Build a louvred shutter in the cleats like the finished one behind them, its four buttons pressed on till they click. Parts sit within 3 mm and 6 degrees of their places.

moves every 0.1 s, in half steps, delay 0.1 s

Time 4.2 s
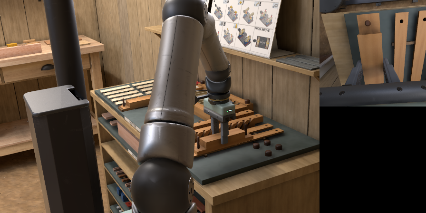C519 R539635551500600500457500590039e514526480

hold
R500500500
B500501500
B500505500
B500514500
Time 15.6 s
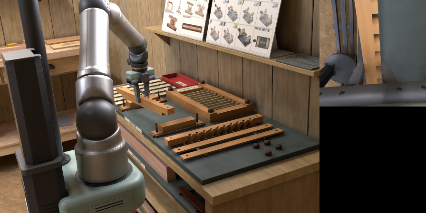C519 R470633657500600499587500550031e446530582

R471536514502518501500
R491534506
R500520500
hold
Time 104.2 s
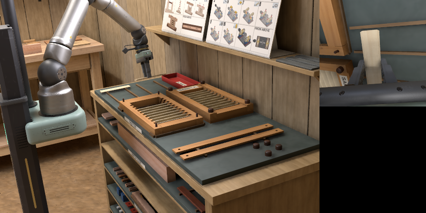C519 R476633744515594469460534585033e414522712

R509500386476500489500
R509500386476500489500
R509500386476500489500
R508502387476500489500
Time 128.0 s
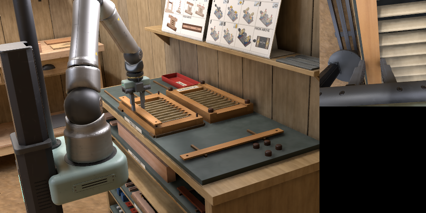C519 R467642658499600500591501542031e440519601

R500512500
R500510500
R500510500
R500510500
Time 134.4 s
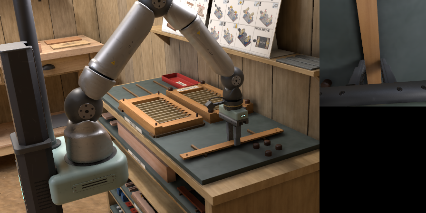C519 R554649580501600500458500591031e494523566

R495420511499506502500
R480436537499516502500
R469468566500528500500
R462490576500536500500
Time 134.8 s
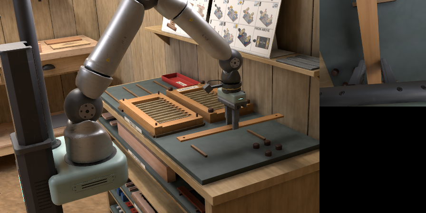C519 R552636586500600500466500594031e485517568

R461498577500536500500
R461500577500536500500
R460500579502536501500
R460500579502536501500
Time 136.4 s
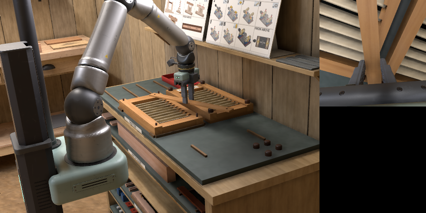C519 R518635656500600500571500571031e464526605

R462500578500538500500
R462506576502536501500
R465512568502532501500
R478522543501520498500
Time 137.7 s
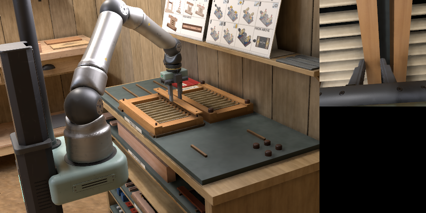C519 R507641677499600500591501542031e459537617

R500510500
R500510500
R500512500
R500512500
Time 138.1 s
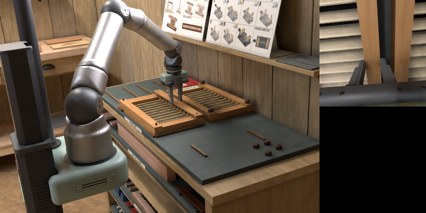C519 R507644677499600500591501542031e459538617

R500510500498500499500
R500508500
hold
R500502500
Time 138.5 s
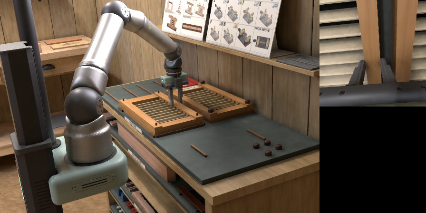C519 R507645677500600499591500542031e459539618

hold
hold
R500502500500500500510
hold
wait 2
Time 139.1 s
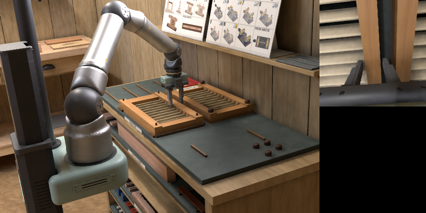C519 R507646677500600499591500542041e459539618

R500496500
R500480500
R503462495500498500500
R512450482500492500500
R525452462499484497500
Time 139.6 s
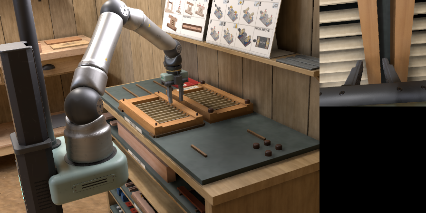C519 R508640676500600499590500544041e459535615

R542470437498472496500
R551490419498464496500
R558500413498464496500
R556500412499464494500
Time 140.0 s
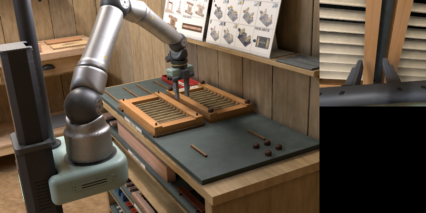C519 R517635662503600499578498562041e463527606

R556500412499462494500
R558500413498462496500
R558500413496462495500
R558500413497462493500
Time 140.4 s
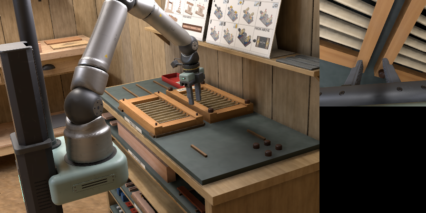C519 R530635642507600499557497582041e469522596

R555498414499462494500
R556500412498464496500
R558500413498464496500
R558500413499462494500
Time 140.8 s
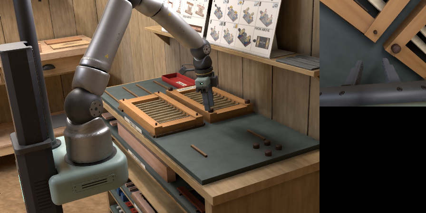C519 R542635622511599500531496595041e476519585

R558500413499462494500
R556502412496462495500
R556502415496462495500
R555504414499462494500
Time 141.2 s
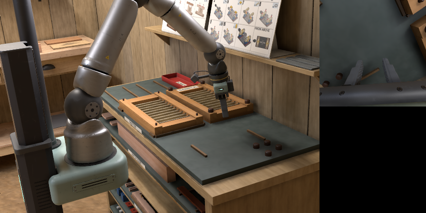C519 R554635603515599502502497600041e483518574

R555512414499464494500
R554520418498464496500
R552528422498464496500
R545532429499466494500
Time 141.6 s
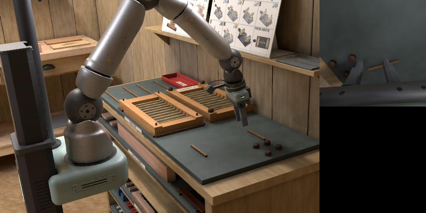C519 R566638584517598506474499596041e492521562

R532526449499476494500
R522516471499486497500
R508508488
R502502497500498500500
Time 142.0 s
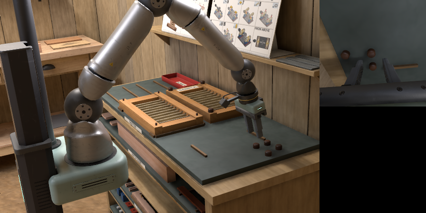C519 R572643574518598508458500591041e497524556

hold
hold
R500510500500500500495
R499520502
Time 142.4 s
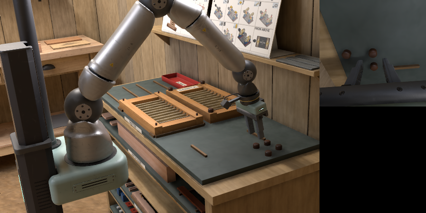C519 R573643574518598508458500591041e498524556

R499534502
R499542502
R499538502
R499526502
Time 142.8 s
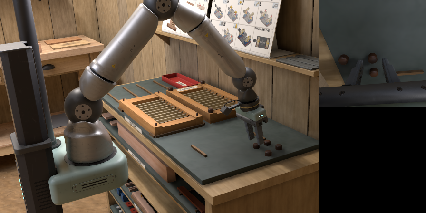C519 R572651574518598508458500591036e502528556

R500512500
hold
hold
hold
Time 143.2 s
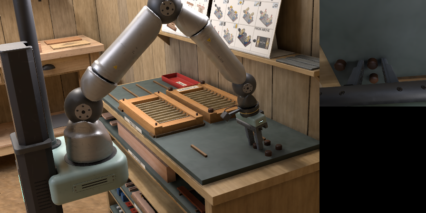C519 R572653574518598508458500591036e503529557

R500500500500500500464
hold
hold
hold
R500492500
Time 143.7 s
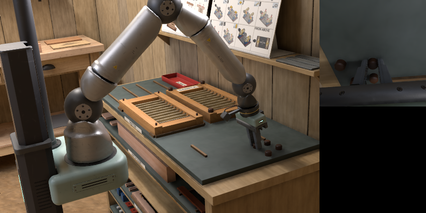C519 R572653574518598508458500591021e503529557

R500476500
R492454504
R482428509
R462422518
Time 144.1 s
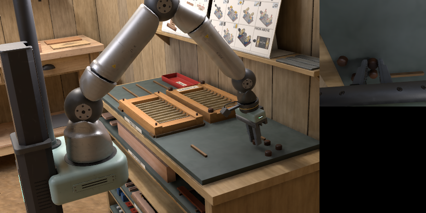C519 R571646575518598508458500591021e496523556

R437438530
R419462540
R408482545
R405496545
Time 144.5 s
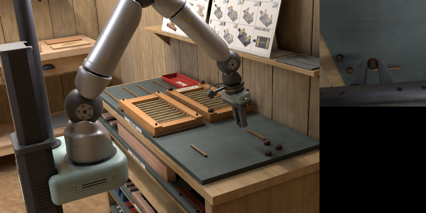C519 R556634582518598508458500591021e481513559

R402500546
R402500546
R405500545
R405502545
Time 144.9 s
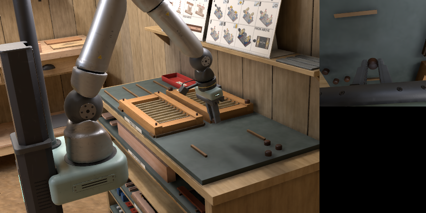C519 R535634593518598508458500591021e468508562

R405500545
R404500547
R405500545
R405500545
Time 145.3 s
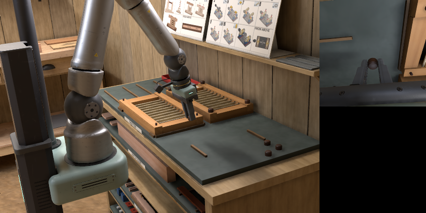C519 R514634603518598508458500591021e457505564

R405500545
R408504545
R412512542
R433522532
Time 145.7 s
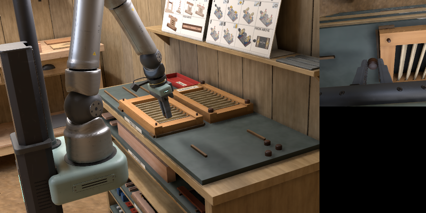C519 R493634613519598508458500591021e449504566

R466530516
R489526505
R499512502
hold
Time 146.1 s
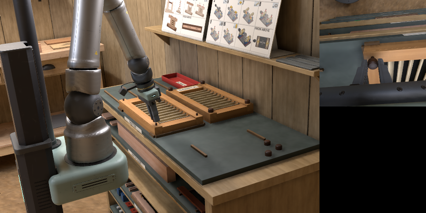C519 R486640617518598508458500591021e450505571

hold
hold
R500502500
R502506501
R503510499
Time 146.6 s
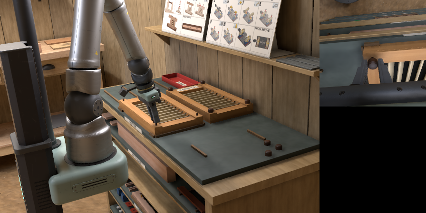C519 R486640617518598508458500591021e450506572

R500510500
R500510500
R500498500
hold
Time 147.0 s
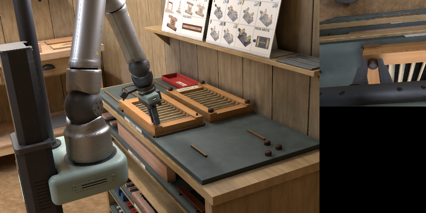C519 R487642617518598508458500591021e451506573

hold
hold
hold
hold
R500496500
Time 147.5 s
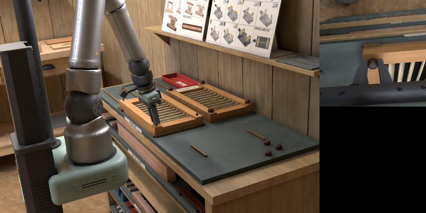C519 R487641617518598508458500591021e451506573

R501492498
R501490498
R500490500
hold
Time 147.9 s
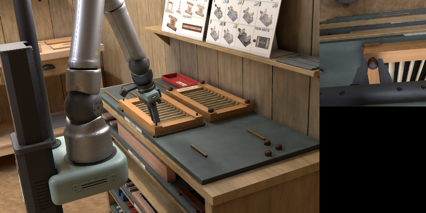C519 R487639616518598508458500591021e450505570

hold
hold
R500504500
R499506502
hold
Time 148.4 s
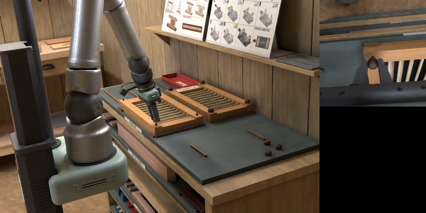C519 R487640617518598508458500591021e450506571

hold
hold
R500502500
R500508500
R500512500
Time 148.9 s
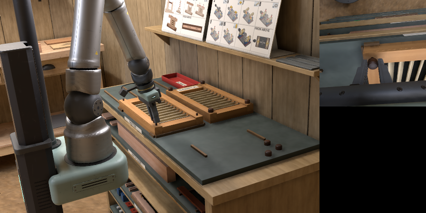C519 R486641617518598508458500591021e451506572

R500512500
R500510500
R500508500
R500504500
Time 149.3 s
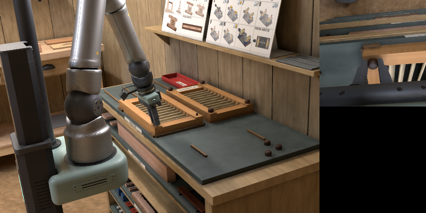C519 R487643617518598508458500591021e451507574

R500500500
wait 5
R500500500500500500510
hold
hold
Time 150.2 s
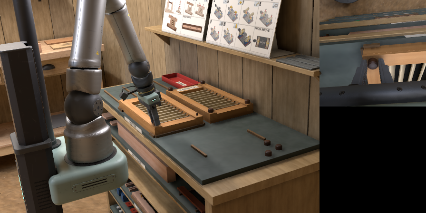C519 R487643617518598508458500591031e451507574

R500494500
R502484501
R505480503
R511482505
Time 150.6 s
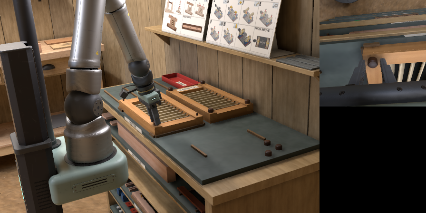C519 R487641617518598508458500591031e451506572

R510488507
hold
R500500500
hold
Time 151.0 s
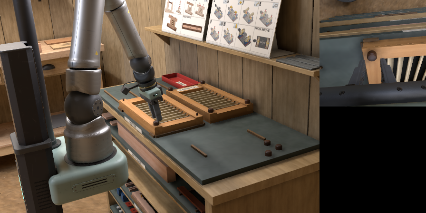C519 R488638618518598508458500591031e451505571

R500500500500500500469
R500500500
hold
hold
hold
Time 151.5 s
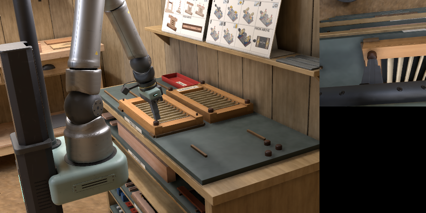C519 R488638618518598508458500591000e451505571

R500506500
R500516500
R500520500
R500524500
R501526498
